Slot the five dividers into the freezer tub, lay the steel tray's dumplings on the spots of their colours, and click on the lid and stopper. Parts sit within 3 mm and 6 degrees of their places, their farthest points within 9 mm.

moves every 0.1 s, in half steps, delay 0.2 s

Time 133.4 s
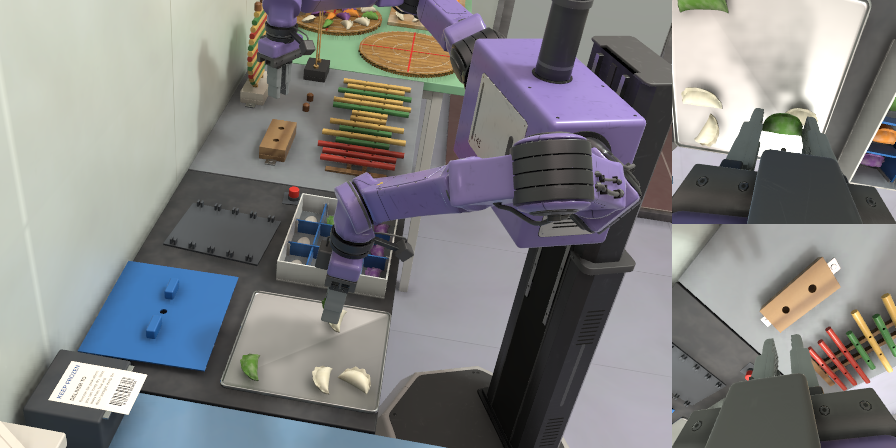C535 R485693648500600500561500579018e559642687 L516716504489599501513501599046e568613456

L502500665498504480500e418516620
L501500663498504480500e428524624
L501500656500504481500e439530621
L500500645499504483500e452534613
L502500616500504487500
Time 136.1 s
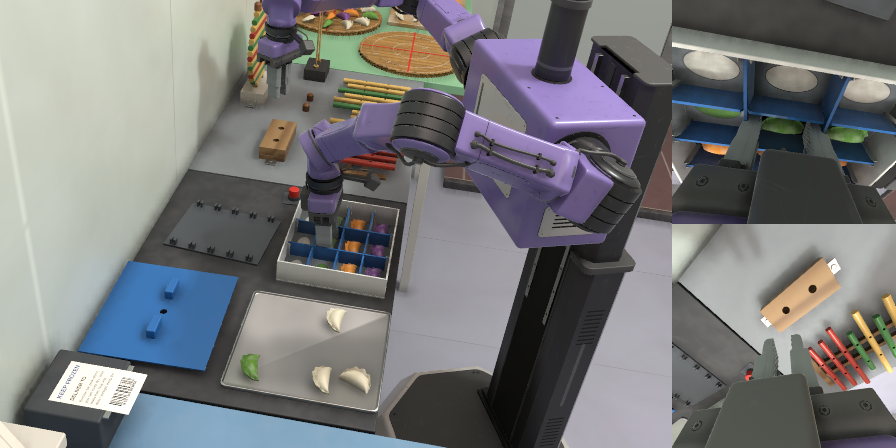C535 R485694648500600500561500579018e559642687 L516727558512599498519500598049e544627498

hold
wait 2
L500480500
L501458498
L497436491
L493428477e517464468
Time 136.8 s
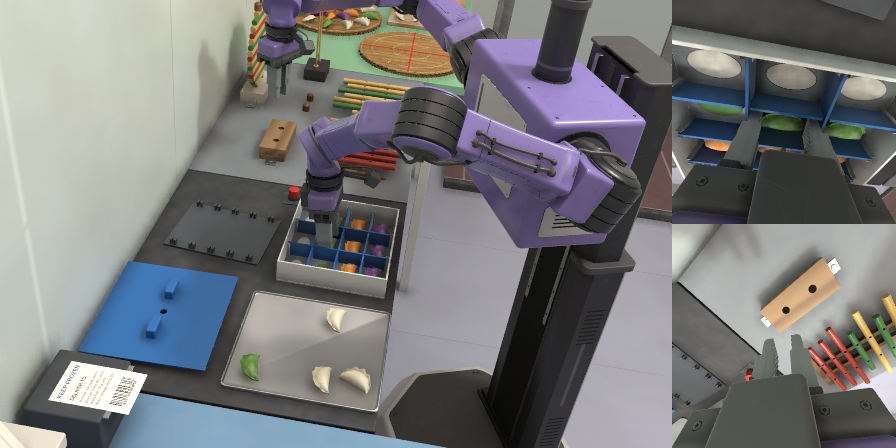C535 R485694648500600500561500579018e559642687 L516725558512599498519499598049e544625497

L484438453499498502500e518470453
L478458427499498502509
L465482396500494506500
L457496374503490511500
L450504357501486515500e533494399
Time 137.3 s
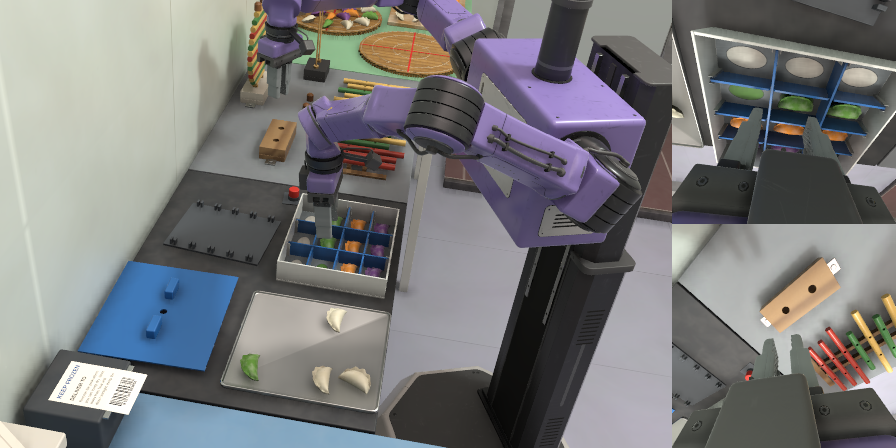C535 R485694648500600500561500579018e559642687 L513713550511599498518500598058e548619487

L448508350501486515500e538502399
L448510346501486517500e538510403
L448510346501486517500e543510409
L446508345501486517500e545514414
L446508345501484517500e545518422
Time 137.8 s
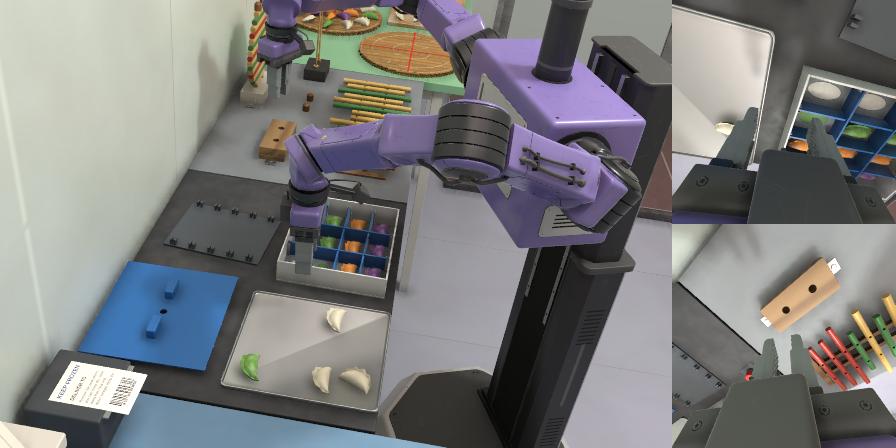C535 R485694648500600500561500579018e559642687 L503714520500600500509500600058e556619467

L446510345498484518500e544522430
L448512350499486516500e539526439
L454520365498490512500e526532452
L460530386e514538465
L470540418
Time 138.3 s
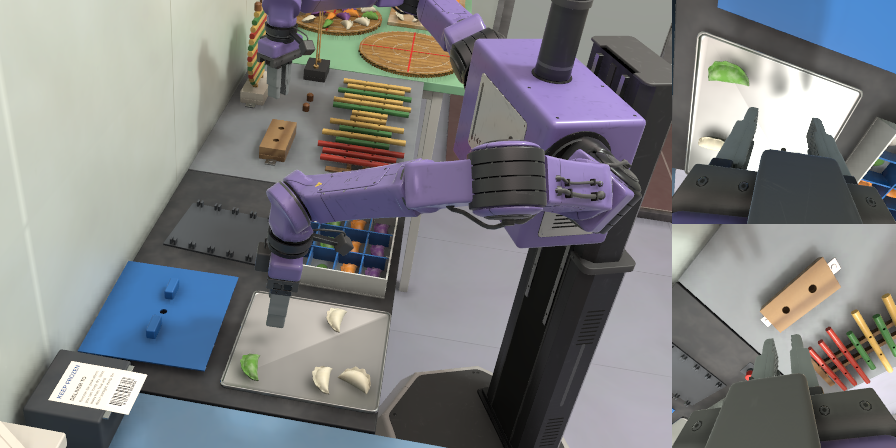C535 R485694648500600500561500579018e559642687 L491716489488599500498499600058e564624452

L478544451
L488532479
L496518494499500502500
hold
hold
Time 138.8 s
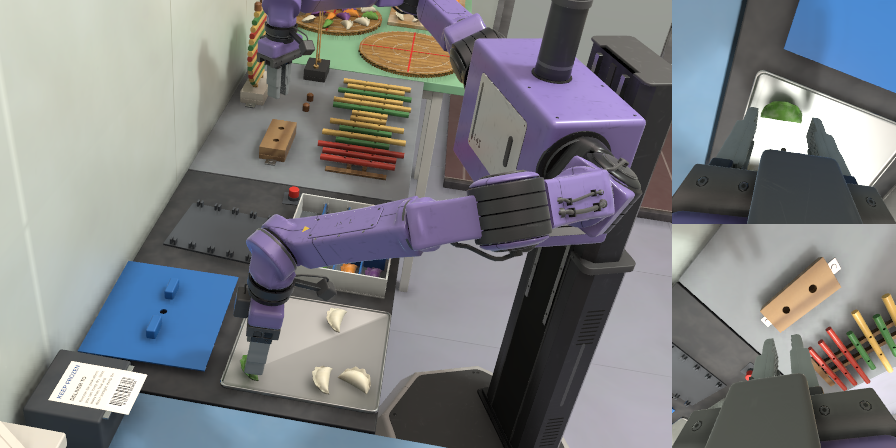C535 R485694648500600500561500579018e559642687 L486724475487599500497500600058e563630450

hold
hold
L498510499
L498518499
L498528499
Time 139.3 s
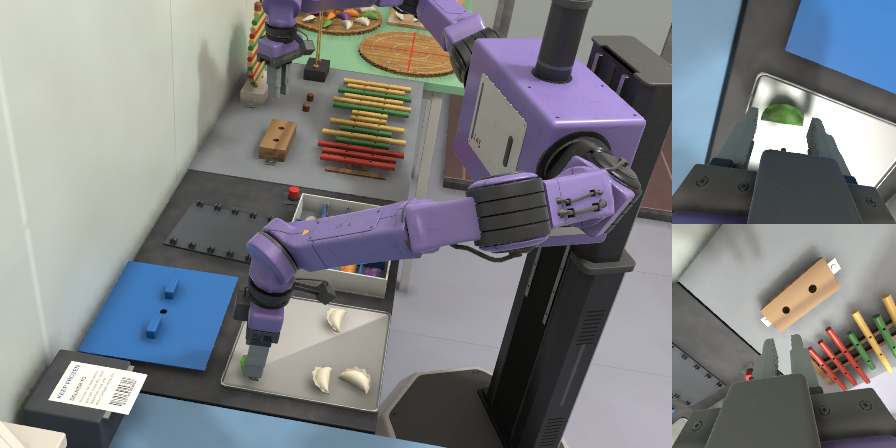C535 R485694648500600500561500579018e559642687 L486724475486599500497500600058e563630450

L497526501
L498520499
hold
hold
L500500500500500500495
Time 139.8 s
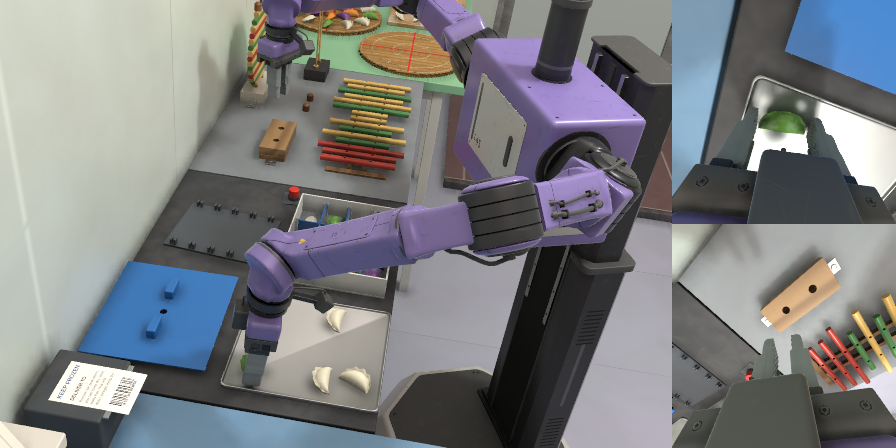C535 R485694648500600500561500579018e559642687 L486729475486599500497500600058e562632451

hold
hold
hold
L500500500500500500497
L500500500500500500490
hold
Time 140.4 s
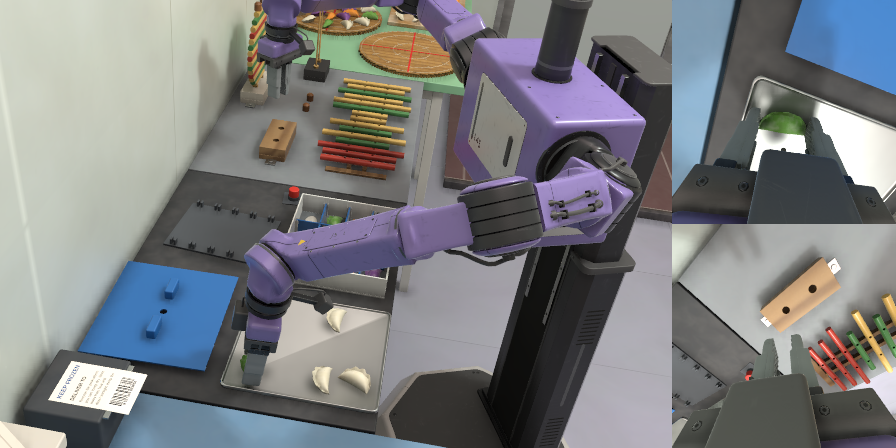C535 R485694648500600500561500579018e559642687 L486729475486599500497500600053e562632451

L500500500500500500505
hold
hold
hold
hold
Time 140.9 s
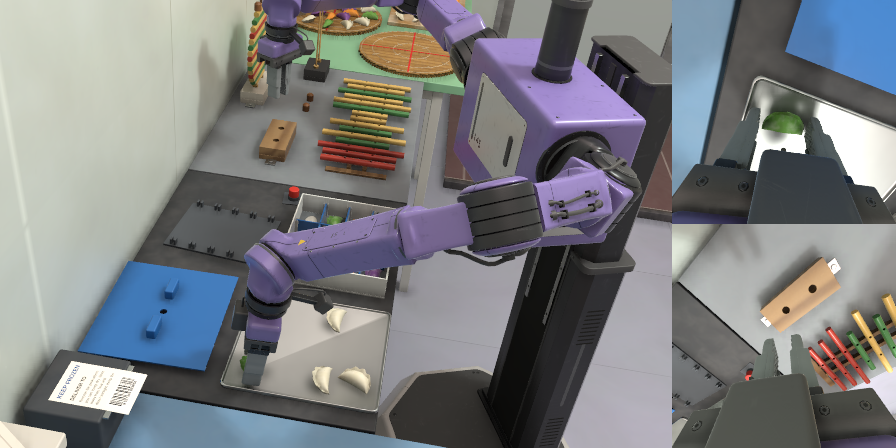C535 R485694648500600500561500579018e559642687 L486729475486599500497500600053e562632451

hold
hold
L500498500500500500497
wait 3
L500500500
hold
hold
L500500500500500500497
hold
hold
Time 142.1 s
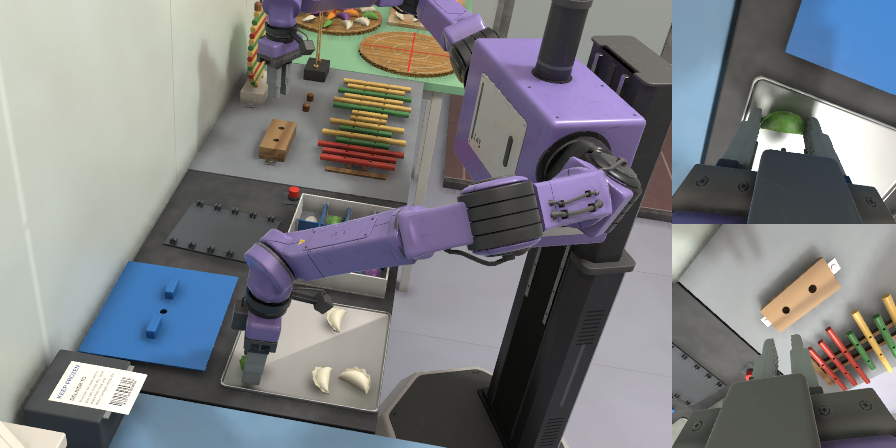C535 R485694648500600500561500579018e559642687 L486729475486599500497500600051e562632451

hold
hold
hold
L500500500500500500497
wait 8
L500480500
L501460503
L506440515e518470496
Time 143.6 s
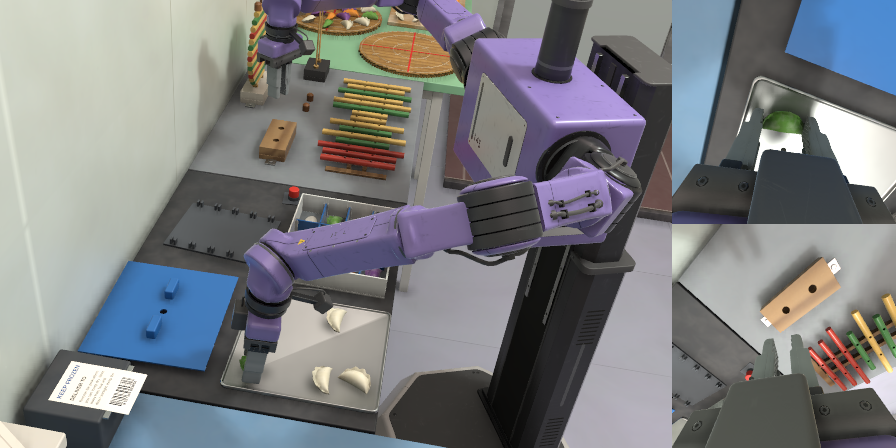C535 R485694648500600500561500579018e559642687 L486729475486599500497500600047e562632451

L515436532e517466499
L525446559499502497500e510464509
L534462583500504494500e497464522
L546480610499508489500e482468536
L555492632501512484500e471472549
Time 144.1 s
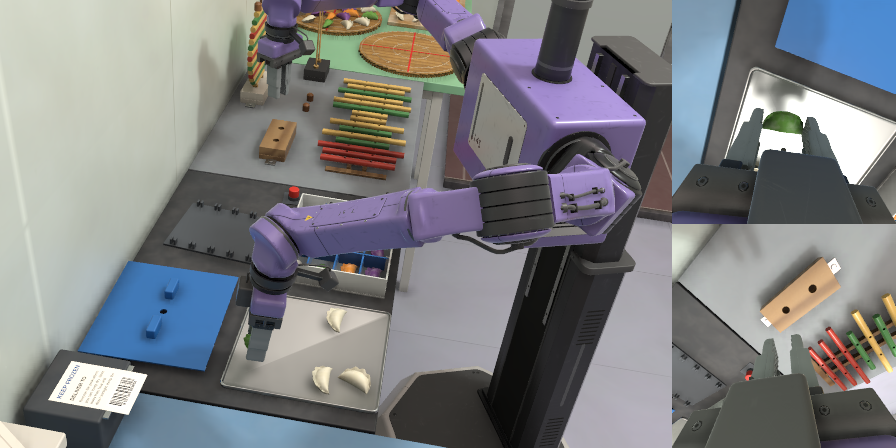C535 R485693648500600500561500579018e559642687 L488718481486599499497500600047e564625452

L564498645500514481500e463476560
L566500650501514479500e458480568
L568500651498514480500e456486576
L566500650498514480500
L564500643498514480500
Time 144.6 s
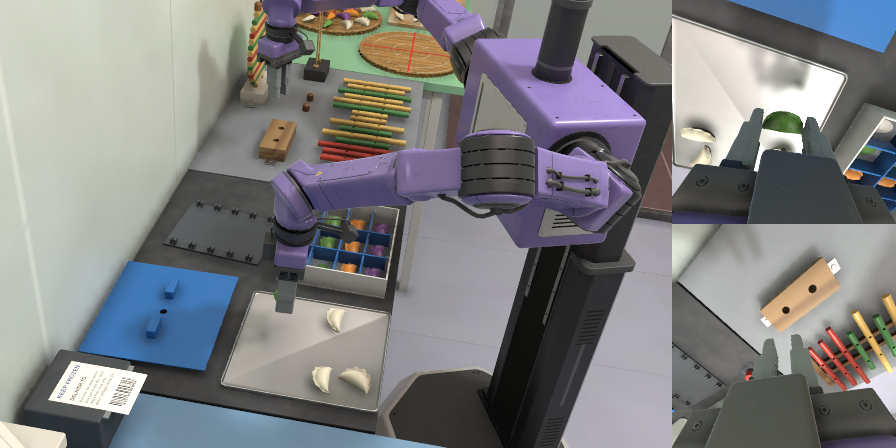C535 R485693648500600500561500579018e559642687 L500716509498600500506500600047e557620464

L558500631500512481500
L548500604501510485500
L534500576501508490500e481506546
L520500542e490506524
Le495506509
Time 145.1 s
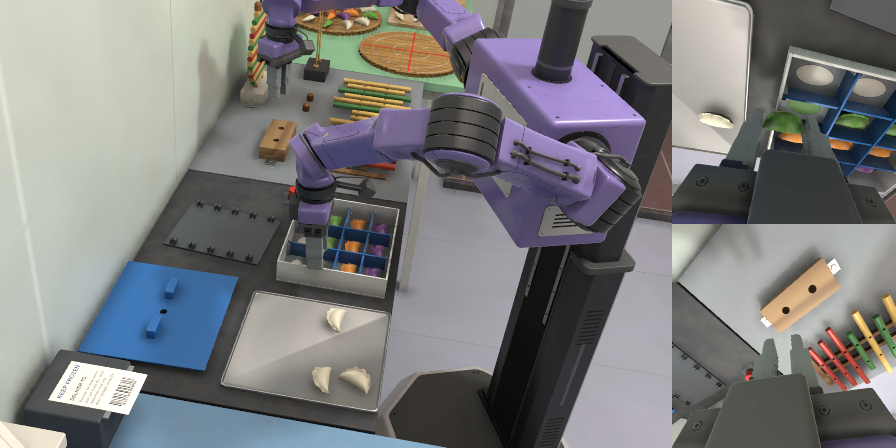C535 R485694648500600500561500579018e559642687 L512716536510599498515501599047e550619481

hold
hold
hold
L500510500
L500522500
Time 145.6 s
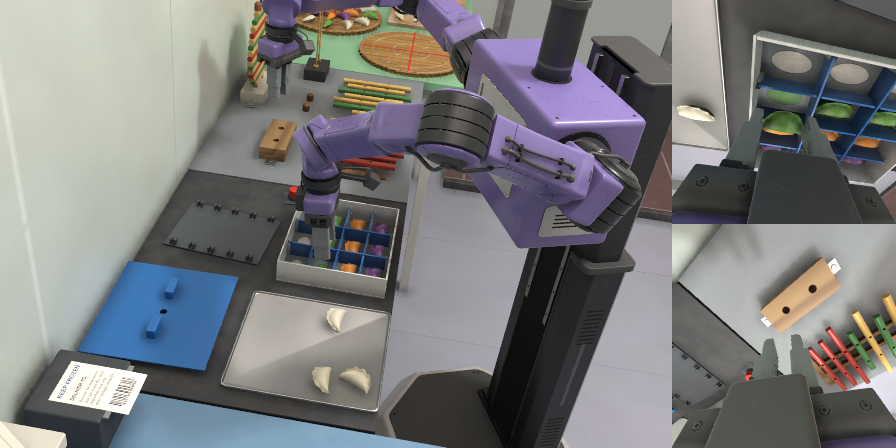C535 R485694648500600500561500579018e559642687 L513716540512599498516500599047e549619482

L500534500
L500538500
L501540498
L500540500
L500538500e488524504
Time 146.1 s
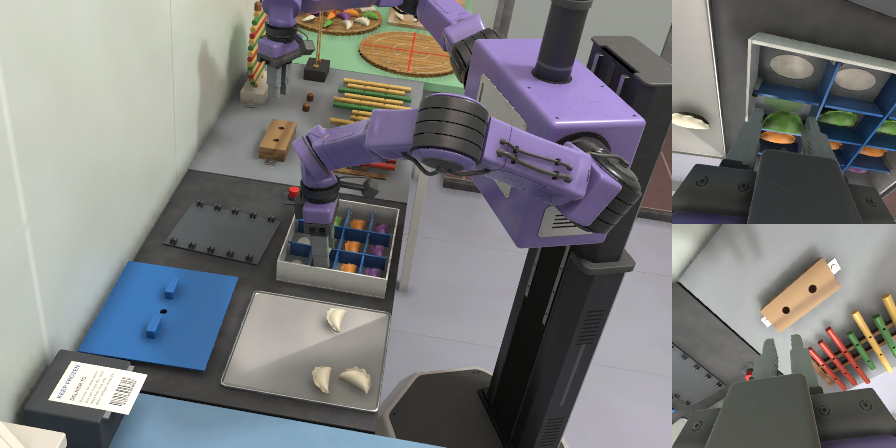C535 R485694648500600500561500579018e559642687 L513722540512599498516500599047e547622483

L498534499e489524503
L498522499
L498510499500500500503
L500492500
L500482500
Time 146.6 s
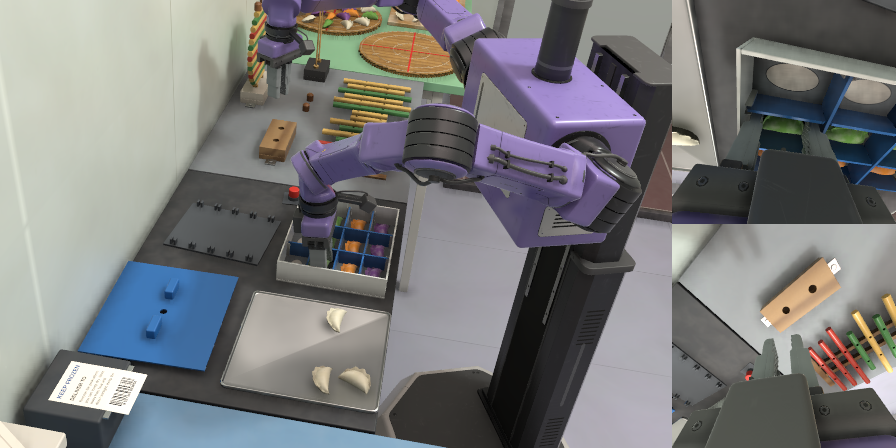C535 R485694648500600500561500579018e559642687 L513729540512599498516500599047e546626484

L502482501
L500488500
hold
hold
hold
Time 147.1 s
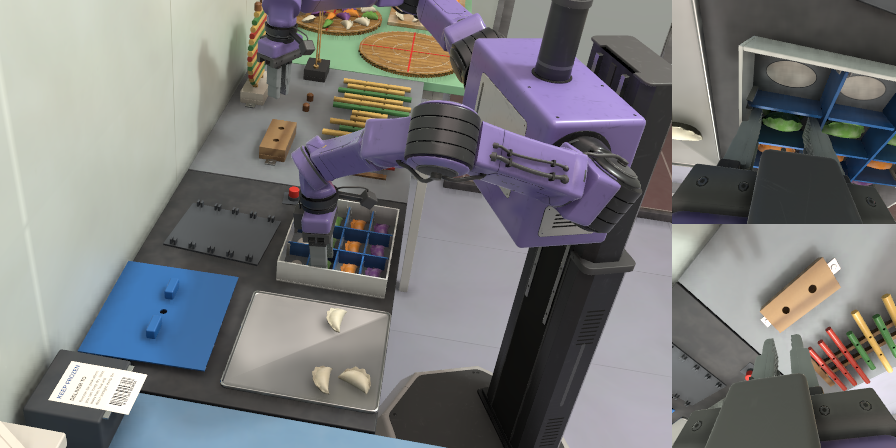C535 R485694648500600500561500579018e559642687 L513726540512599498516500599050e546625484

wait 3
L500480500
L501458498
L502430494e522464484
L506418481499500502500e531456470
L513434447501504511500e545454441
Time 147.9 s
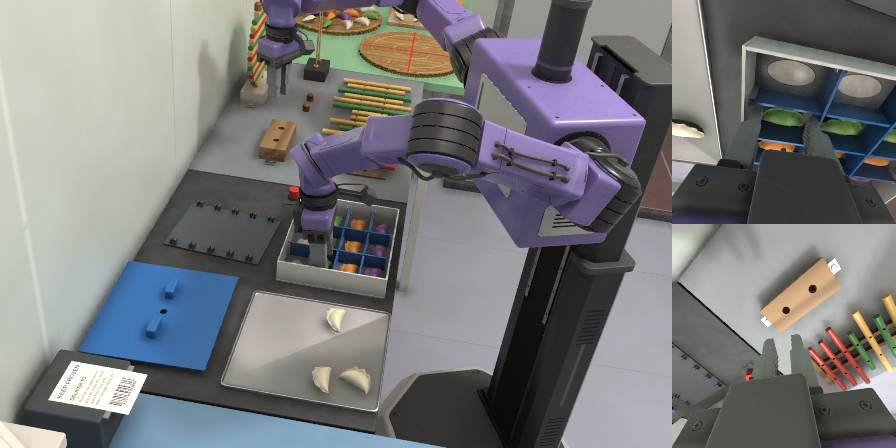C535 R485694648500600500561500579018e559642687 L513722540512599498516500599050e548621483

L519462410504508520507e562458409
L526498376506510532500e579470381
L531520361507512536500e592488368
L532538370506510532500e586508381
L528548389506508521500
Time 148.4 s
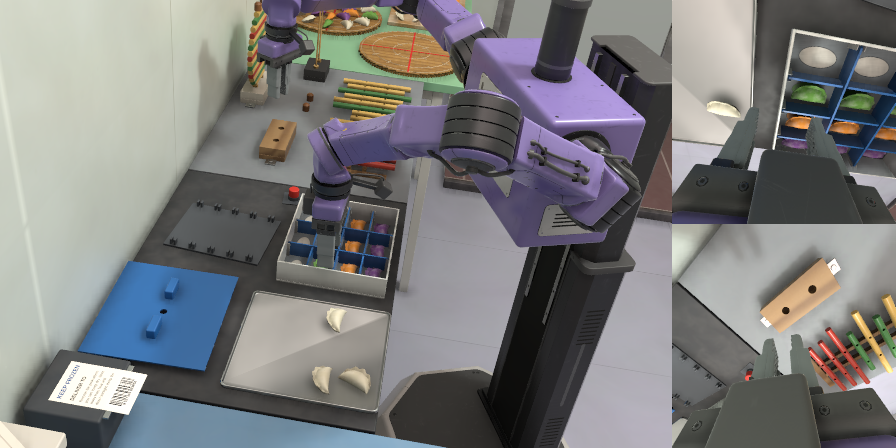C535 R485694648500600500561500579018e559642687 L516713524499600500520500598057e561614464

L518554426503504511500
L508550456
L502536482
hold
hold
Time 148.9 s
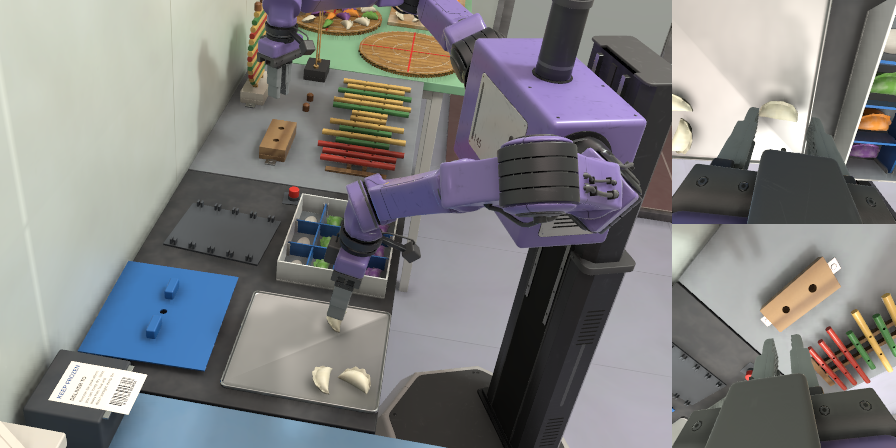C535 R485694648500600500561500579018e559642687 L520723506486599504524500597057e569618451

hold
hold
L500500500500500500506
hold
hold
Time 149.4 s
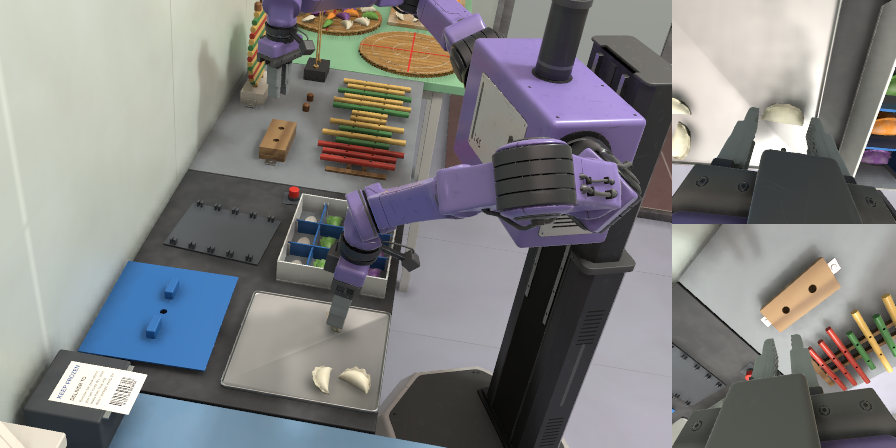C535 R485694648500600500561500579018e559642687 L520724505486599503524500597057e569618451

hold
L500506500500500500496
L500514500
L500524500
L497528501
L497524501e487516502
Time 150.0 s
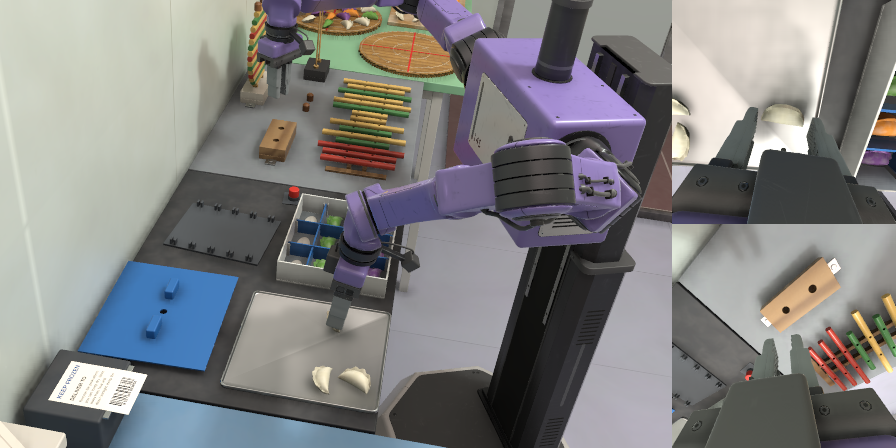C535 R485694648500600500561500579018e559642687 L520725505486599503524500597059e568619452

hold
L500506500
hold
L500500500500502500497
L500500500500502500497
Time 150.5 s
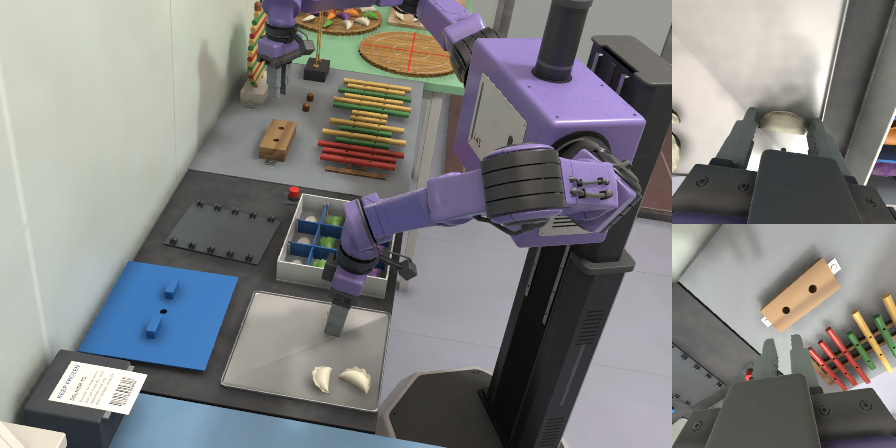C535 R485694648500600500561500579018e559642687 L520729506486599503524500597059e566621452

hold
hold
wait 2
L500500500500498500497
hold
hold
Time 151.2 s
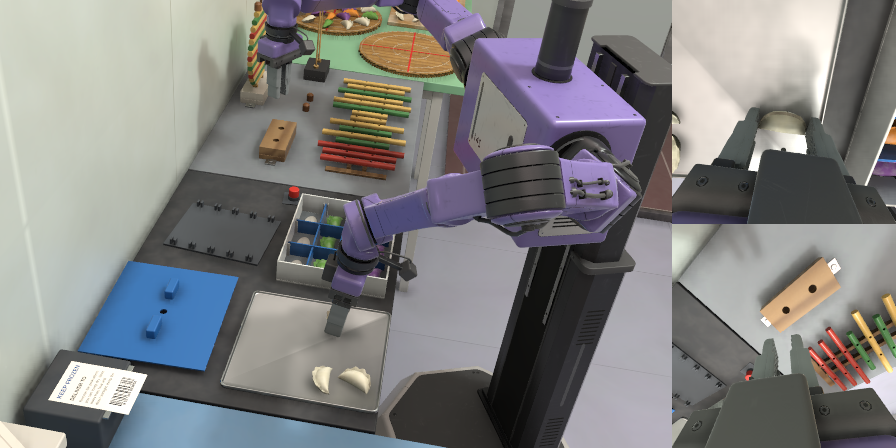C535 R485694648500600500561500579018e559642687 L520729506486599504525500597054e566621452

hold
L500500500500500500497
hold
hold
hold
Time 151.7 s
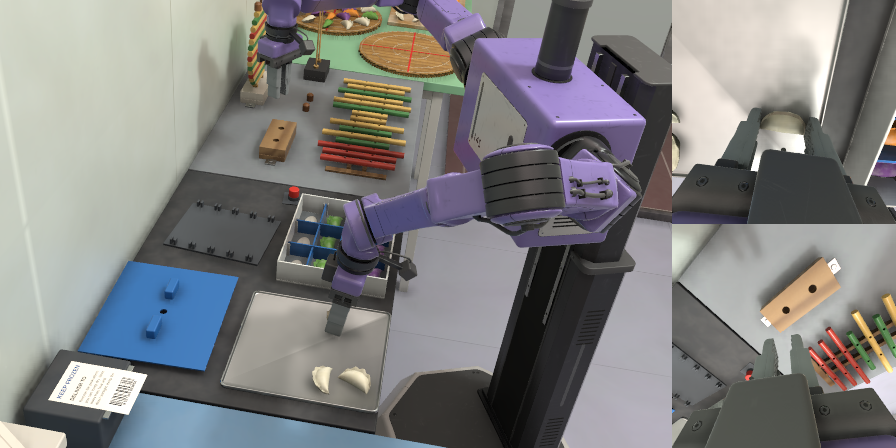C535 R485694648500600500561500579018e559642687 L520729506486599503524500597051e566621452

hold
hold
hold
hold
L500500500500500500497
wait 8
L500500500500500500497
hold
hold
hold
hold
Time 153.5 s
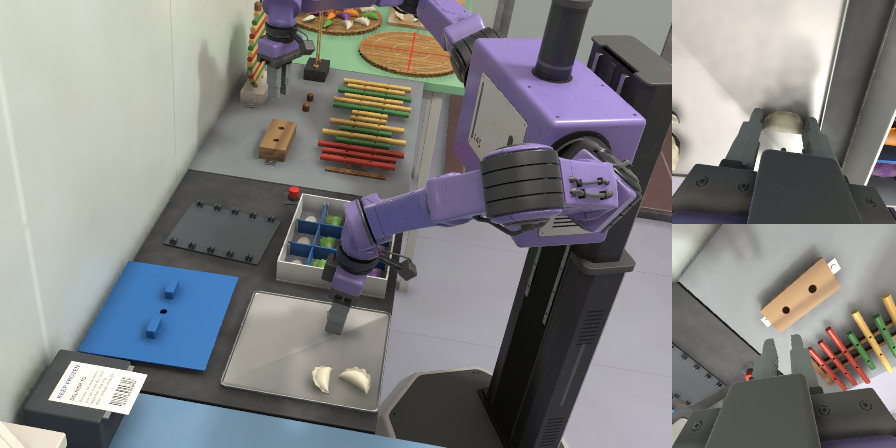C535 R485694648500600500561500579018e559642687 L520729506487599503524500597046e566621452

hold
L500482500
L499464502
L498444512
L496436526
L493444548e493472527
L487460572499500497500e470480547
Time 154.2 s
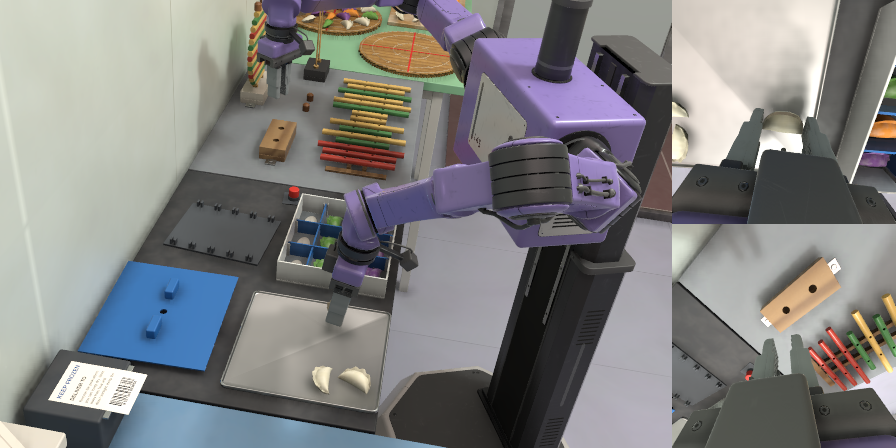C535 R485693648500600500561500579018e559642687 L520722507486599504524500597046e569617452

L483478597498498493500e444488574
L479490620497496489500e428496598
L478496638497496484500e422504615
L477498646497496484500e424516622
L478498651497496482500e431526625
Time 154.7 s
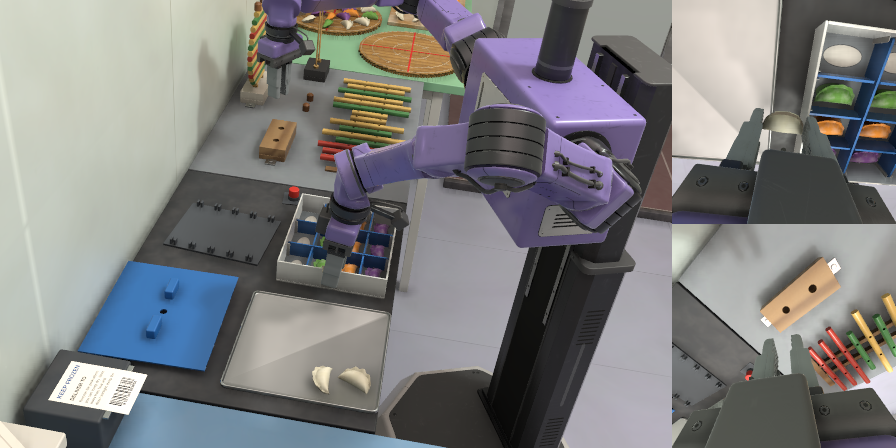C535 R485694648500600500561500579018e559642687 L516716527492600501522501597046e558614468

L478500651499496485500e442534626
L476500650499496485500e452542627
L476500648499496485500e462550628
L477498640499496485500e472554623
L481498627498496487500e481556614
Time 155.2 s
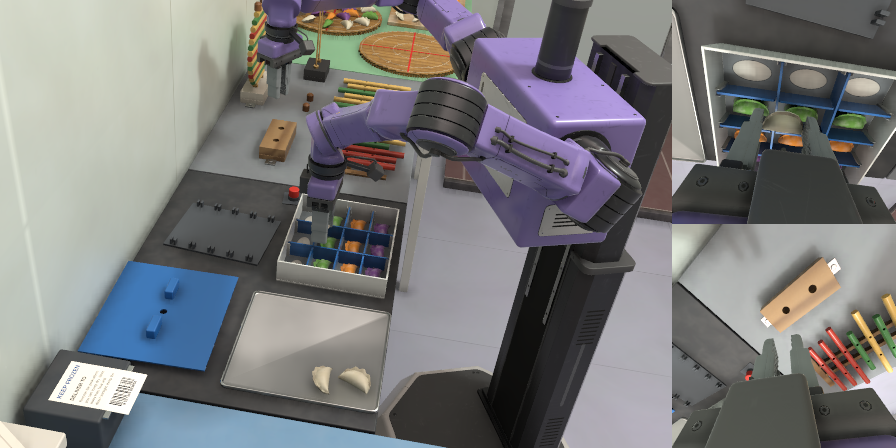C535 R485694648500600500561500579018e559642687 L511716558504600499520501598046e546621495

L484498600499496489500
L488500570
L492500537501498496500
hold
hold
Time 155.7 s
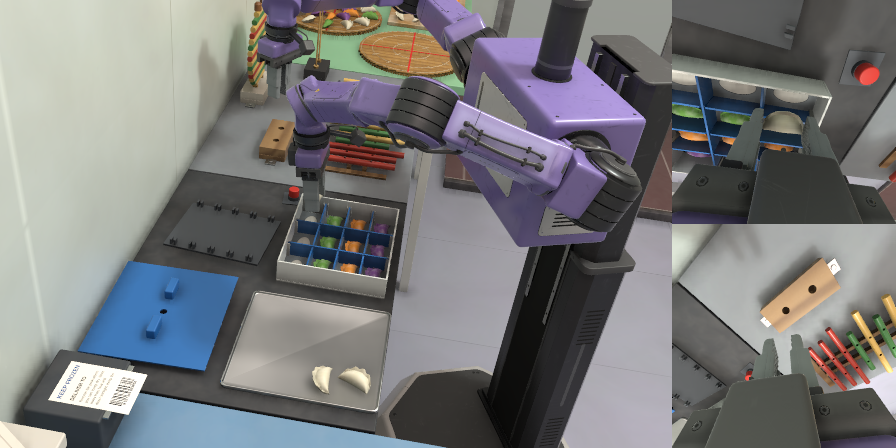C535 R485694648500600500561500579018e559642687 L508716578512599498517500598046e543631513

hold
hold
L498512499499500502500
L496524499
L498536499
L499540497
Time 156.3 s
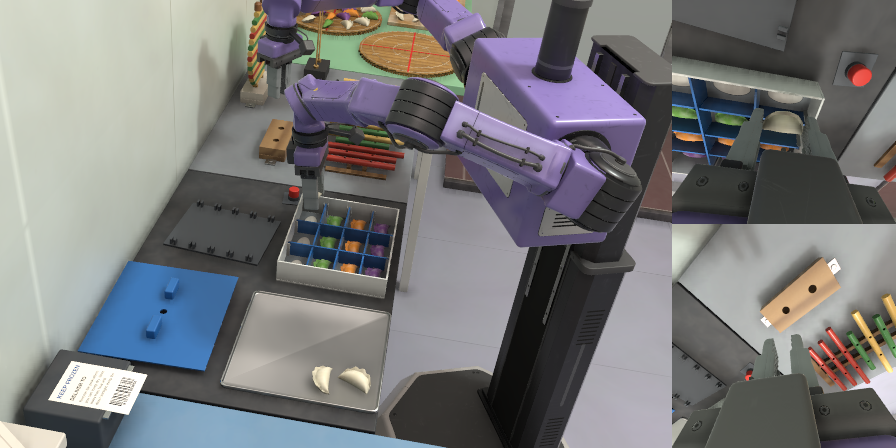C535 R485694648500600500561500579018e559642687 L508717579512599498517500598046e543632514

L500540500
L498540499e494530498
L498538499e490540499
L498534499e491538495
L498522499e495524496
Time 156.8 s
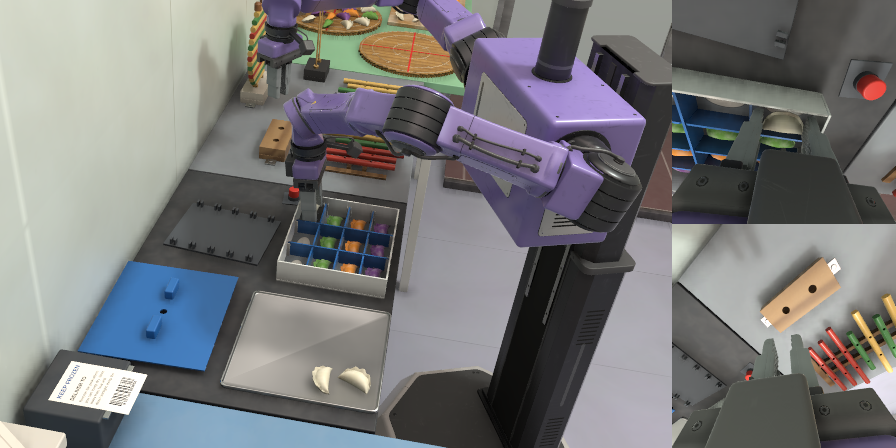C535 R485694648500600500561500579018e559642687 L507725579512599498517500598046e542637515

L500510500500500500503
L500492500
L500482500
L500482500
L500488500
